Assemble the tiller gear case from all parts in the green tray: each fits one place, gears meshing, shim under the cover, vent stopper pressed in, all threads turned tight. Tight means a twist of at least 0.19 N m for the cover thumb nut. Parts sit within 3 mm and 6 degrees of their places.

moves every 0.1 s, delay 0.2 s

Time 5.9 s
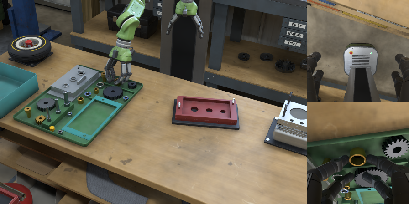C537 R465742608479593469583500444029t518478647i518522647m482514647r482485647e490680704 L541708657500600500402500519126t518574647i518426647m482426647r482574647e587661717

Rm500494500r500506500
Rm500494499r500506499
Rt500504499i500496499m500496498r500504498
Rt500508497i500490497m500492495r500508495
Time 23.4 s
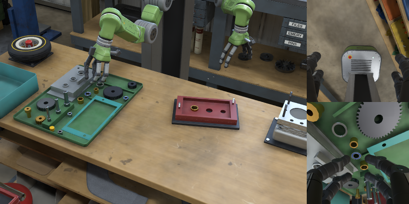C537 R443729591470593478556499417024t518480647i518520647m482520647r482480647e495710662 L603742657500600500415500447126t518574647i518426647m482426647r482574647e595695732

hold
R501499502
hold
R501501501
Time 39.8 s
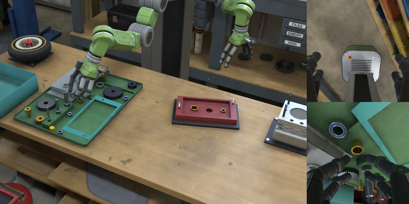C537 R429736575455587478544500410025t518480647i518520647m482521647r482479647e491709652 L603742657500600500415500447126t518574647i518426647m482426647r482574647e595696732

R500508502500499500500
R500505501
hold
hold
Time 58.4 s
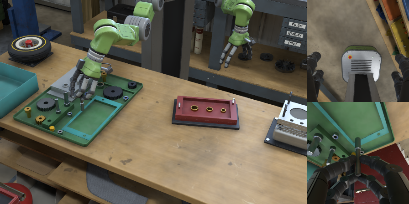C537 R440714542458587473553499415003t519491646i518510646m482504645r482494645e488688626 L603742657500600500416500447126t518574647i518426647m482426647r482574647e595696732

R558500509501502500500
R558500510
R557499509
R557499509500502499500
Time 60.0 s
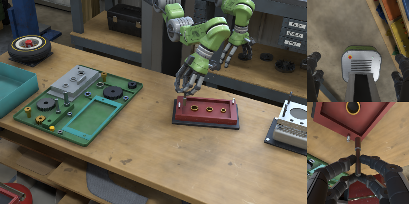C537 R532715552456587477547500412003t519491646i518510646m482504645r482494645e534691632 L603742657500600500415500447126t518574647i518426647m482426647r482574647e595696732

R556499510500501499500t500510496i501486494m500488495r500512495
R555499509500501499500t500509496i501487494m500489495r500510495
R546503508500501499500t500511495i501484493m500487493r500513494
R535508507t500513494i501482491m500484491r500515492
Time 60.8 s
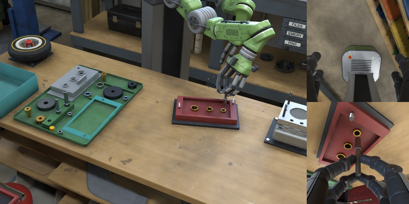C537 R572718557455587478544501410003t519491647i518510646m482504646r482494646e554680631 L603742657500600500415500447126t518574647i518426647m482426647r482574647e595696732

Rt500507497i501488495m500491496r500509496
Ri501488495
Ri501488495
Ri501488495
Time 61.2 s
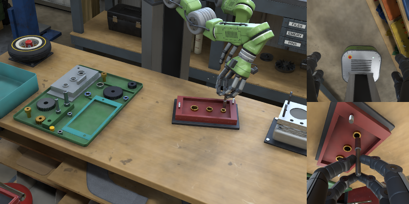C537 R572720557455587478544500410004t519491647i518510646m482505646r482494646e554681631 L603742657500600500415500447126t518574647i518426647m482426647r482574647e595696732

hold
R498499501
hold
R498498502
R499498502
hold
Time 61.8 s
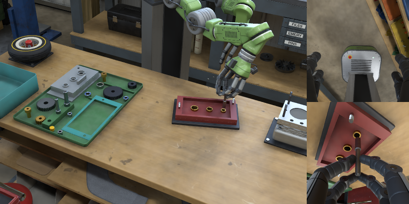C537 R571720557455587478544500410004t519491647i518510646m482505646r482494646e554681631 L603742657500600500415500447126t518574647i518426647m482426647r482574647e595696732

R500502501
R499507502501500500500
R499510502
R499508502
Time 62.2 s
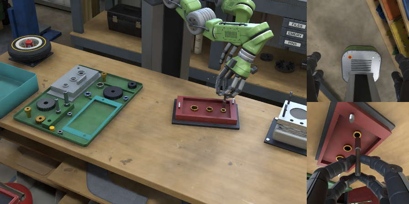C537 R571720557456587478544500410004t519491647i518510646m482505646r482494646e554681631 L603742657500600500415500447126t518574647i518426647m482426647r482574647e595696732

R499505502
R499505501
R499503501t499510495i501486494m500488494r500512494
Rt499512494i501483492m500485492r500514493
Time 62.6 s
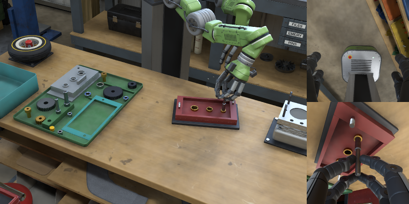C537 R571724557455587479544501410004t519491647i518510646m482505646r482494646e554683631 L603742657500600500415500447126t518574647i518426647m482426647r482574647e595696732

Rt500514494i501481491m500483491r500517492
Rt500515492i501479489m500481489r500519490
Rt500516492i501476488m500479488r500521489
R500501501t500517491i501475487m500478487r500522488
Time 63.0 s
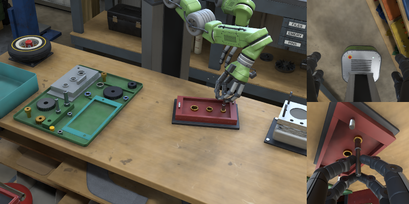C537 R571725557455587479544501410003t518491646i518510646m482505646r482494646e553683631 L603742657500600500415500447126t518574647i518426647m482426647r482574647e595696732

R500505501i501475487
R499506502i501475487
R499506502
Rt500509496i500487494m500488494r500511494
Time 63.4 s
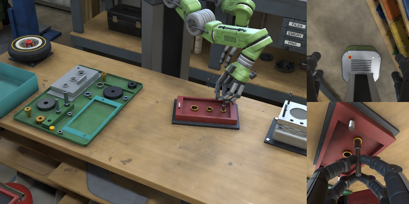C537 R571726557455587479544501410003t518492646i518510646m482504645r482494645e553683631 L603742657500600500415500447126t518574647i518426647m482426647r482574647e595696732

R499501501t499500500i500499500m500499500r500501500
Rt500499500i500501500m500501500r500499500
Rt500499500i500501500m500502500r500499500
Rt500498499i500502499m500502499r500498499
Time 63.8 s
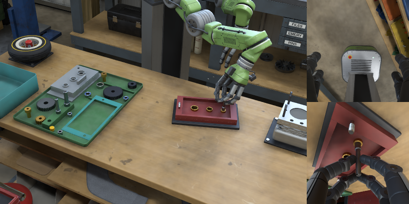C537 R571728557455587479544501410003t519491646i518511646m482505646r482494646e553684632 L603742657500600500415500447126t518574647i518426647m482426647r482574647e595696732

Rt500498499i500502499m500502499
Rt500495500i500505500m500507500r500494500
Ri500504500m500507501r500494501
Ri500501500m500506501
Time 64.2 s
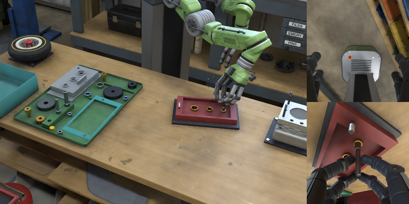C537 R571728557455587479544501410009t518488646i518513646m482508645r482491645e553684632 L603742657500600500415500447126t518574647i518426647m482426647r482574647e595696732

Rr500497501
hold
hold
R500490501m500501500
R499481501
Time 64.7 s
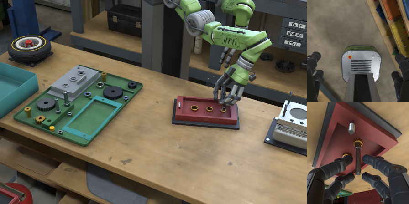C537 R571728557455587479544501410015t518484647i518516646m482515646r482485646e553684632 L603742657500600500415500447126t518574647i518426647m482426647r482574647e595696732

R497475501
R491476501
R476483500
R459494499501501500500
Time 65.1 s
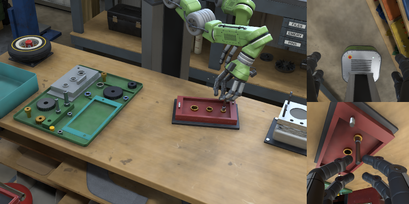C537 R571722557456587479544501410015t518484647i518515646m482515646r482485647e553682631 L603742657500600500415500447126t518574647i518426647m482426647r482574647e595696732

R447500498501501499500
R444499497
R443499497501500499500
R444499497
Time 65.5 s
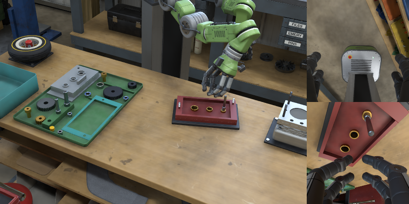C537 R559718557456587479544501410015t518484647i518515646m482515646r482485647e545687632 L603742657500600500415500447126t518574647i518426647m482426647r482574647e595696732

R445500497
R445499497501500500500
R444499497501501499500
R444499497
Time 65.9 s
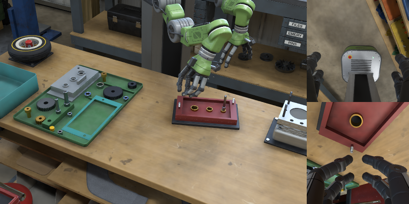C537 R536718556458589480544501410015t518484647i518515646m482515646r482485647e533694634 L603742657500600500415500447126t518574647i518426647m482426647r482574647e595696732

R445499497500500500500
R445498498500500499500
R445499498
R445499497500500499500
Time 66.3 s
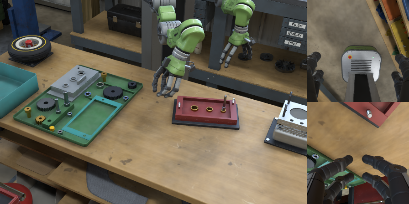C537 R510718555459589481544501410015t518484647i518515646m482515646r482485647e522697634 L603742657500600500416500447126t518574647i518426647m482426647r482574647e595696732

R445499497
R445498498501500499500
R445498498
R445499498
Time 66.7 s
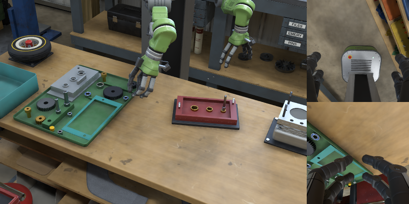C537 R487719554461590481544500410015t518484647i518515646m482515646r482485647e511698634 L603742657500600500415500447126t518574647i518426647m482426647r482574647e595696732

R445498498500500499500
R446498498
R446498497
R446499497500500499500
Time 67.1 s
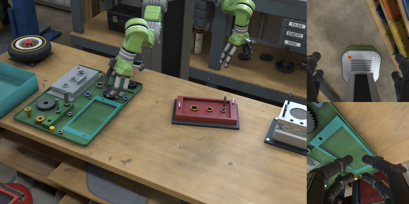C537 R463719553463591483544501410015t518484647i518515646m482515646r482485647e500696632 L603742657500600500415500447126t518574647i518426647m482426647r482574647e595696732

R445498498
R445498498
R446498498499500499500
R447498498
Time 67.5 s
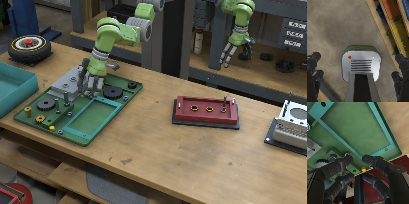C537 R440719552465592484544501410015t518484647i518515646m482515646r482485647e488691629 L603742657500600500415500447126t518574647i518426647m482426647r482574647e595696732

R454499498500500499500
R464500499
R476501499
R486504500
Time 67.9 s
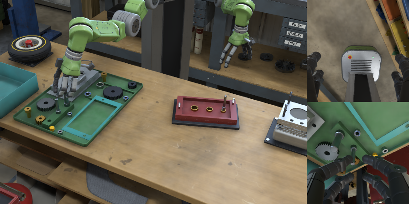C537 R420719552466593484544500410015t518484647i518515646m482515646r482485647e476682626 L603742657500600500415500447126t518574647i518426647m482426647r482574647e595696732

R495502501
R499500502
hold
hold
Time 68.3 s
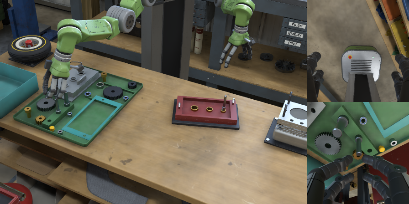C537 R411720551467593484544500410015t518484647i518515646m482515646r482485647e472678626 L603742657500600500415500447126t518574647i518426647m482426647r482574647e595696732

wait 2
R501499501
R502499500
hold
R501498501
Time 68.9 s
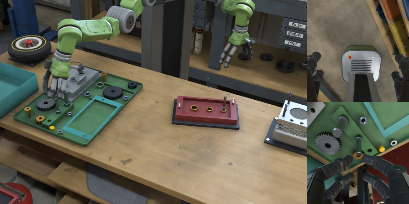C537 R411720551466593484544500410015t518484647i518515646m482515646r482485647e472678626 L603742657500600500415500447126t518574647i518426647m482426647r482574647e595696732

R500498502
R500499502
R500506502
R500512501
R500515500
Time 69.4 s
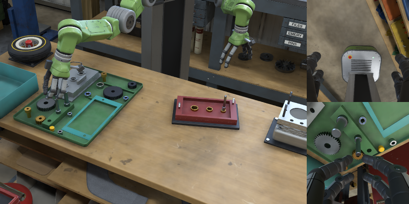C537 R411720551466593484544500410015t518484647i518515646m482515646r482485647e472678626 L603742657500600500415500447126t518574647i518426647m482426647r482574647e595696732

R500514500
R500513501
R501511502
R500507502
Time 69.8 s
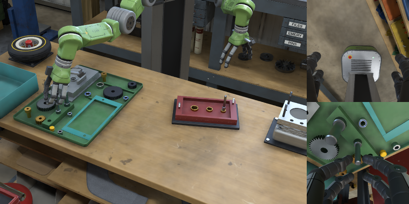C537 R411726551466593484544500410015t518484647i518515646m482515646r482485647e472679626 L603742657500600500415500447126t518574647i518426647m482426647r482574647e595696732

R500505502
R500502501
hold
hold
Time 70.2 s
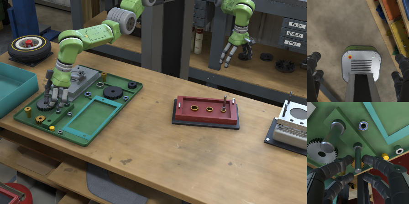C537 R411730551466593484544500410015t518484647i518515646m482515646r482485647e472680626 L603742657500600500415500447126t518574647i518426647m482426647r482574647e595696732

Rt500503500i500498500m500498500r500503500
Rt500505500i500496500m500496500r500505500
Rt500505500
Rt500505500i500496500m500496500r500505500
Rt500500499i500501500m500496500r500505500
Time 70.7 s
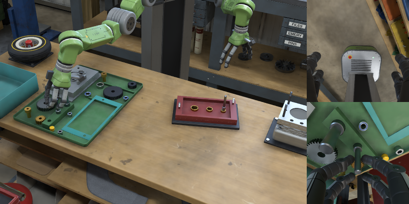C537 R411731550466593484544500410010t518488647i518513646m482513646r482488647e472680626 L603742657500600500415500447126t518574647i518426647m482426647r482574647e595696732

Rt500500499m500496500r500505500
Rm500496500r500505500
Rm500495500
Ri500499500m500499500r500501499
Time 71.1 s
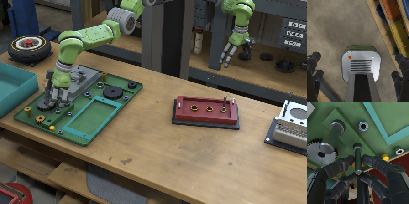C537 R411731551466593484544500410010t518488646i518514646m482509646r482493647e472680626 L603742657500600500415500447126t518574647i518426647m482426647r482574647e595696732

Rt500509497i500487495m500488494r500513493
Rt500517492i500475488m500477486r500525485
Rt500522488i500469482m500470480r500531479
Ri500470483m500471482r500530481
Rt500520489m500471482r500530481
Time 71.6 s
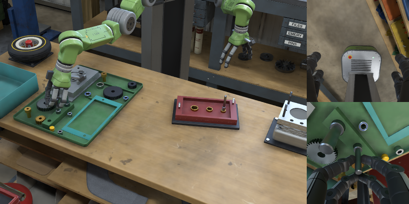C537 R411731550466593484544500410005t518490646i518511646m482506646r482496646e472681626 L603742657500600500415500447126t518574647i518426647m482426647r482574647e595696732

hold
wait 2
R501496502
R501493502
R501491502
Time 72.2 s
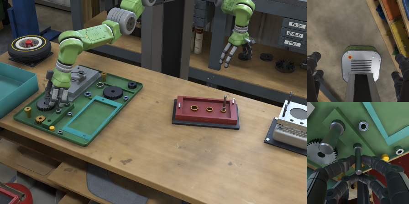C537 R411731550466593484544500410005t518491645i518511646m482506645r482496646e472681626 L603742657500600500415500447126t518574647i518426647m482426647r482574647e595696732

R500489502
R500487501
R500484501
R501481502
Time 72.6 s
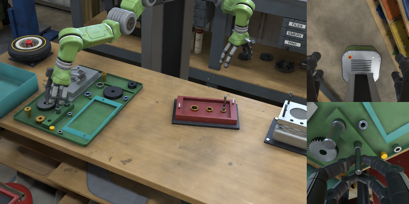C537 R411727551466593484544500410005t518491645i518511646m482506645r482496646e472680626 L603742657500600500415500447126t518574647i518426647m482426647r482574647e595696732

R502478502
R507475502
R516473502
R531479505500501500500
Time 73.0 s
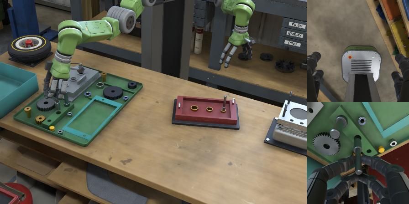C537 R411721551466593484544500410005t518491645i518511646m482506645r482496646e472678626 L603742657500600500415500447126t518574647i518426647m482426647r482574647e595696732

R544486506
R552493506501502499500
R555497505
R556499506501502500500
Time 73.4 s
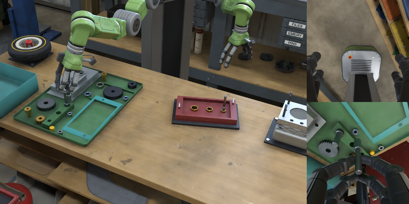C537 R425712551466592483543500410005t518491645i518511646m482506645r482496646e478682626 L603742657500600500416500447126t518574647i518426647m482426647r482574647e595696732

R556500506
R556499506501502499500
R557499506
R557499507500502500500
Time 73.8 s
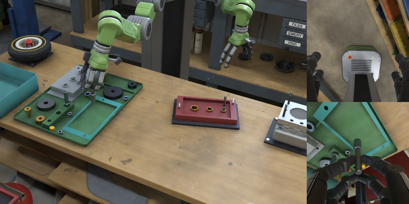C537 R445712552465592484541500409005t518491645i518511646m482506645r482496646e490688628 L603742657500600500415500447126t518574647i518426647m482426647r482574647e595696732

R557500507
R556500506
R556500506501502499500
R557499506
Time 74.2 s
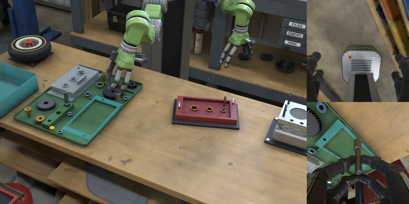C537 R469712554465592484539499408005t518491645i518511646m482506645r482496646e501692630 L603742657500600500415500447126t518574647i518426647m482426647r482574647e595696732

R556499506
R556499506501501500500
R555500506501502500500
R556499506500502499500
